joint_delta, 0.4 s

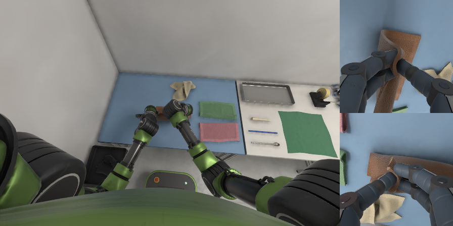R joints -36 6 90 -47 -95 -79, 499 -37 928, 21 0 -98, -40 91 -9, 0, tips 0 -8 144, 12 5 146, -12 7 146. L joints -19 -16 107 -41 -37 -128, 493 144 927, 40 0 -92, 90 18 40, 0, tips 0 6 145, 12 -4 147, -12 -3 146. Torso joints 767. Base. Head 6 63. Camera 96 7 1752, 45 5 -89, 10 -99 0

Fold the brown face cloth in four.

R453436494505513580501t500529481i500476487m500476487 L443428458289539748500t500468478i500528484m500524485 B500500500 E501500
